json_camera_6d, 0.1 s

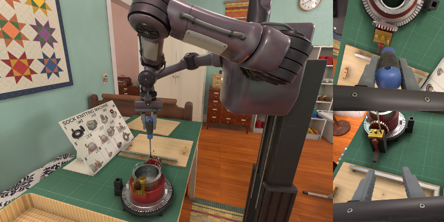R -109 37 953, 4 85 -52, -100 1 -6, 44. L -74 67 737, 0 95 32, -100 0 0, 33. Base. Camera 560, 0 -95 -32
{"right": {"position": [-0.109, 0.037, 0.953], "rotation": [0.043, -0.524, -0.850, -0.998, 0.011, -0.058], "gripper": 0.044}, "left": {"position": [-0.074, 0.067, 0.737], "rotation": [-0.004, 0.320, -0.948, -1.000, -0.001, 0.004], "gripper": 0.033}, "base": [0.000, 0.000, 0.000]}

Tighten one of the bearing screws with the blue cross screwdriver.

{"right": {"position": [-0.110, 0.038, 0.953], "rotation": [0.042, -0.524, -0.851, -0.998, 0.012, -0.057], "gripper": 0.044}, "left": {"position": [-0.074, 0.074, 0.737], "rotation": [-0.503, 0.269, -0.821, -0.864, -0.163, 0.476], "gripper": 0.000}, "base": [0.000, 0.000, 0.000]}
